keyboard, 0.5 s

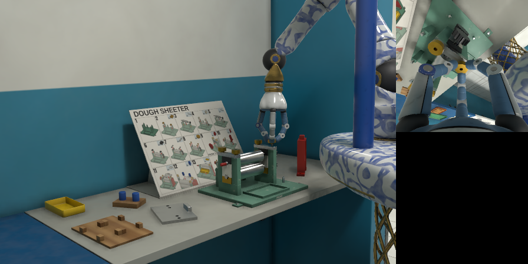R 232 245 1426, -5 99 -10, 77 -3 -63, 18, tips 0 -18 146, 14 8 145, -15 8 146. Base. Camera 407, 0 15 99, 100 3 0

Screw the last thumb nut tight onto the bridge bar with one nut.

> r5 x15 thumb 0 -2 1 index 9 4 8 middle -9 4 9
